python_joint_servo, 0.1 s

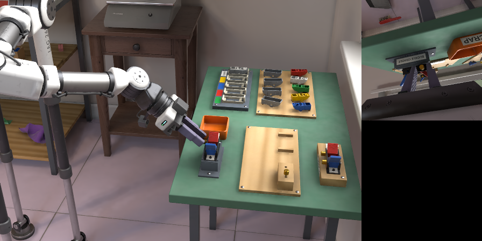R joints 73 89 -113 130 -153 45 -111, 741 -11 55, 72 21 -66, -28 96 0, 23. Torso joints 595. Base. Camera 1204 -1057 760, -38 78 -50, 90 43 -2
arm.servo_j([1.276, 1.547, -1.967, 2.267, -2.674, 0.781, -1.932])
arm.gripper.move(0.023)
torso.move(0.595)
base.move(0.000, 0.000, 0.000)

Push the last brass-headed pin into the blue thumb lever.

arm.servo_j([1.303, 1.582, -1.933, 2.301, -2.623, 0.780, -1.919])
